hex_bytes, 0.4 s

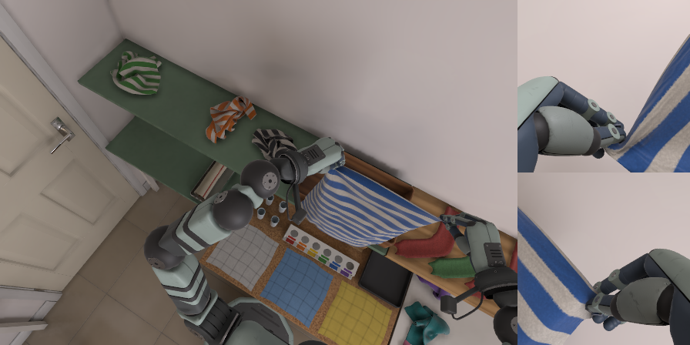R 411 556 159, -6 76 64, 4 -64 77, 0, tips 14 42 104, 19 47 107, 3 37 104, -11 38 102. L 201 552 286, 57 78 27, -65 63 -42, 0, tips 16 -38 105, 18 -44 106, 3 -38 105, -10 -38 102. Base. Camera 1431, 5 91 42, 100 -6 0

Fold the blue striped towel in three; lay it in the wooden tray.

7EF9D46525D27B483EFFF800800800800800800800800800800800800800630656A3D7B07CEFFF800800800800800800800800800800800800800800800
